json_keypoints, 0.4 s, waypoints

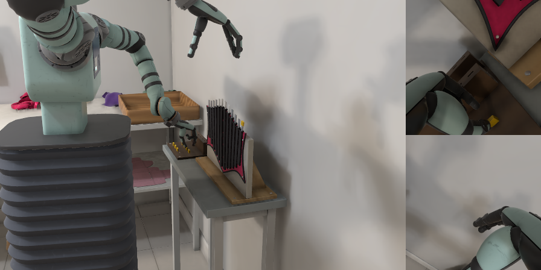R 359 -334 483, 0 0 -100, 100 0 0, 81, tips 13 -10 103, 18 89 104, 3 90 105. L 383 380 37, 9 2 -100, -98 -20 -9, 10, tips 12 -23 104, 13 -56 106, 5 -37 62. Base. Camera 201 -1249 581, 14 95 -29, 99 -15 0
{"right": {"points": [359.2, -334.6, 603.1, 308.6, -334.3, 483.2, 409.2, -334.4, 483.0], "thumb": [12.6, -10.4, 103.3], "index": [17.8, 89.0, 104.3], "middle": [3.4, 89.6, 105.3]}, "left": {"points": [372.4, 377.7, 156.4, 368.1, 377.1, 35.5, 397.7, 383.0, 38.3], "thumb": [12.5, -23.2, 104.5], "index": [12.9, -55.6, 105.6], "middle": [5.2, -36.5, 62.2]}, "base": [0.0, 0.0, 0.000]}

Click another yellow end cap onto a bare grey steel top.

{"right": {"points": [358.6, -334.9, 603.2, 308.2, -334.6, 483.3, 408.8, -334.8, 483.2], "thumb": [12.6, -10.3, 103.3]}, "left": {"points": [371.4, 378.1, 135.1, 367.4, 377.5, 14.3, 396.3, 383.3, 16.9], "thumb": [12.7, -23.0, 104.9], "index": [12.3, -55.6, 104.9], "middle": [5.0, -35.3, 61.3]}, "base": [0.1, -0.5, 0.000]}
